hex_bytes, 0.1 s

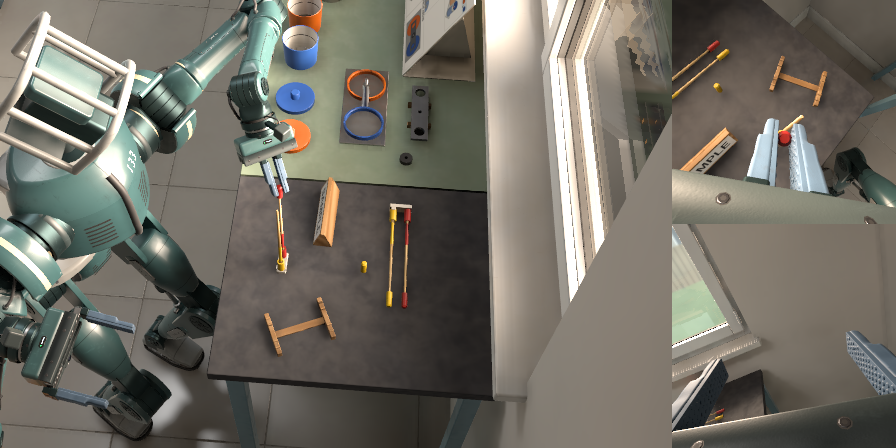R -316 1206 523, 97 11 -22, -23 12 -97, 110. L -88 1389 985, 26 81 -52, -90 1 -44, 12. Base. Camera 2466, 2 84 54, 100 -2 0

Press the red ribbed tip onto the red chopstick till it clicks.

8008008008008008000007E180282A800800800FFF800800800
